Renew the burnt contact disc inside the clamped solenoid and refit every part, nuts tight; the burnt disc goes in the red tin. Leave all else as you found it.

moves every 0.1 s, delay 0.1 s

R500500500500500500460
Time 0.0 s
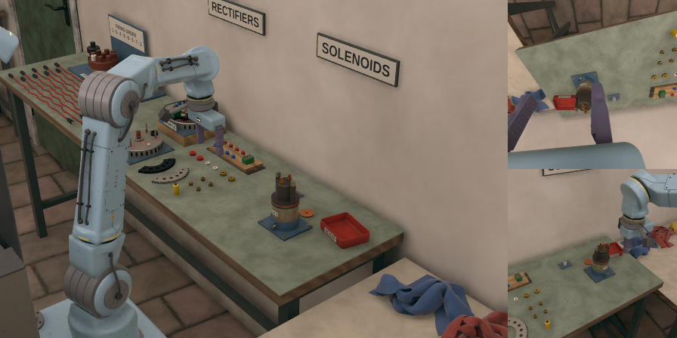C529 R467698642500600501439500580072e428637570

R503501501500504500460
R507502504499511500460
R513504507499519500460
R517507509500526500471
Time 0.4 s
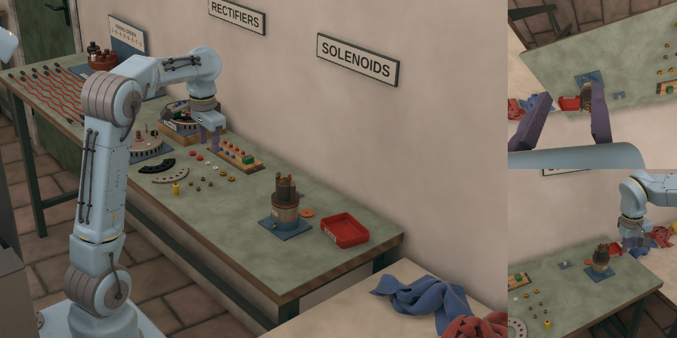C529 R469698643500600500448500586044e429638571

R519509510500531500500
R519508510500532500500
R519508510500532500500
R518508509500533499500
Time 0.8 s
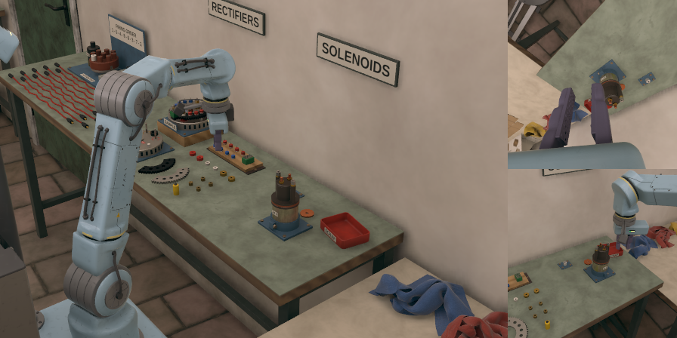C529 R477702647500600500492500600022e434640577

R518509509500533499500
R518509508500533500500
R518508508500533500500
R517508508500532500500
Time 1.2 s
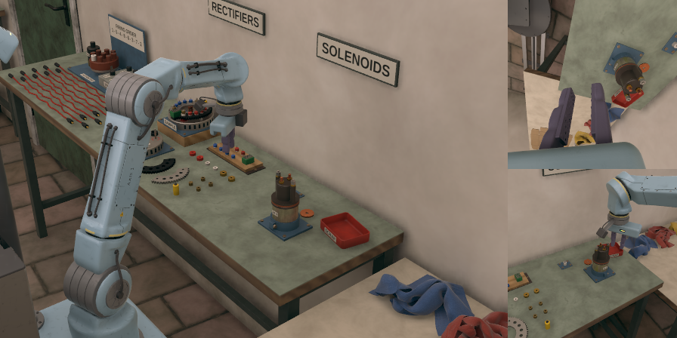C529 R485705651500600500541501591022e438643584

R517508508501532499500
R518508508501534499500
R517508507500533500500
R517509506500533500500
